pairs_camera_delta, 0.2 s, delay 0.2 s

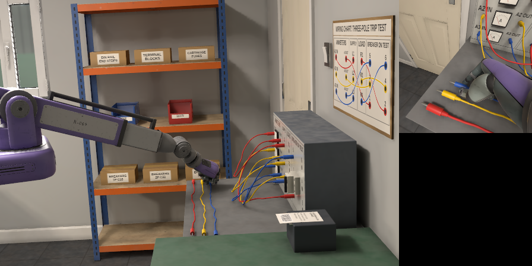R 40 193 2143, 0 76 65, 100 -1 2, 0, tips 16 39 121, 16 63 122, 6 34 78, -8 30 71, -17 31 63. Base. Camera 1391, -5 -98 -18

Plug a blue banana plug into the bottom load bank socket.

position x=-18 y=-18 z=+8 thumb thumb_x=+0 thumb_y=+5 thumb_z=-1 index index_x=+1 index_y=-5 index_z=-1 middle middle_x=+0 middle_y=-1 middle_z=-2 ring ring_x=+0 ring_y=+0 ring_z=-3 little little_x=+1 little_y=+0 little_z=-1 | base forward=+0 left=+0 turn_left=+0.0
